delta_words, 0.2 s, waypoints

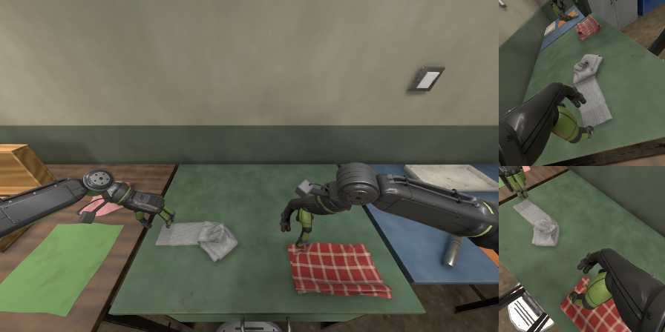R 119 441 220, -21 87 -45, -32 37 87, 48, tips 15 15 124, 24 78 126, 7 78 125, -10 40 66, -22 39 59. L -313 529 301, 2 100 -8, -99 0 -15, 48, tips 15 -15 125, 24 -78 125, 6 -79 125, -10 -40 66, -22 -39 60. Base. Head 0 41. Camera 1412, 0 66 75, 100 0 0

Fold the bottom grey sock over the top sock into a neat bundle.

R right 0 tipaway 0 close 1t500500500i500500500m500500500r500500500l501500500 L left 1 tipaway 0 open 1t500500500i500499500m500500500r500500500l500500500 B500500500
